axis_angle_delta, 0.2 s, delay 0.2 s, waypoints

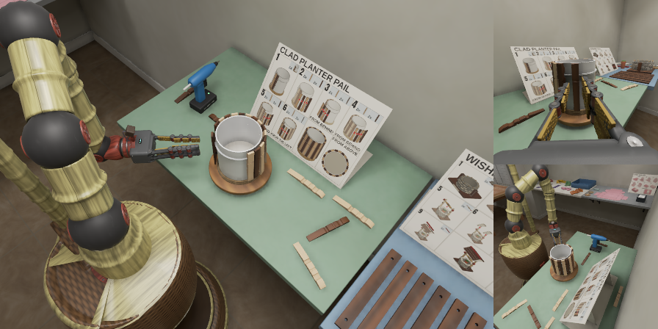R 370 84 152, 73 -69 0, -69 -73 0, 27. Base. Camera 23 -472 1001, 40 38 -83, 69 -72 0

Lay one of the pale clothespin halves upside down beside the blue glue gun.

position: 5.0 2.0 0.0; rotation: 0.38 0.30 -0.88 28.3
base: 0.0 0.0 0.0
